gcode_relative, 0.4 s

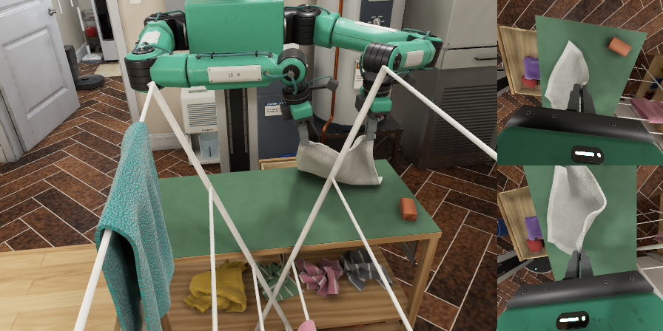R 573 144 1024, -2 19 -98, 100 1 -2, 4. L 580 320 1026, -2 0 -100, 100 -5 -2, 5. Base. Camera 1498 -81 1531, -85 7 -53, 10 99 -4

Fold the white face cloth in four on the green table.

T1 G91 G1 X-0.3 Y-56.3 Z32.0 A-3.2 B-0.6 C-0.5 S5.7
T2 G91 G1 X-0.4 Y-47.2 Z31.5 A0.3 B-0.3 C0.5 S4.0
